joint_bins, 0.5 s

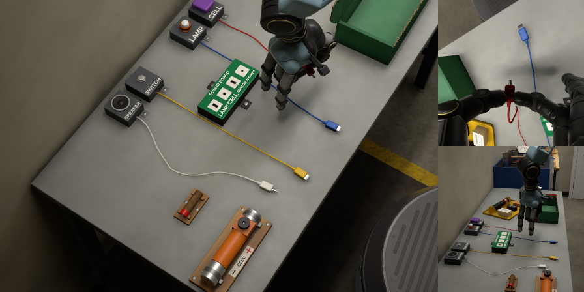R joints -9 32 -6 120 -16 41 -39, 570 -28 112, -17 -24 -96, 54 79 -29, 9, tips 0 -19 158, 30 94 177, 0 13 160, -30 95 176. Torso joints 517. Camera 338 886 1456, 22 -43 -88, -91 -41 -3

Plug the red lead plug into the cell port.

76 145 91 108 106 134 218 0 128 128 128 128 128 128 128 128 128 128 128 128 128
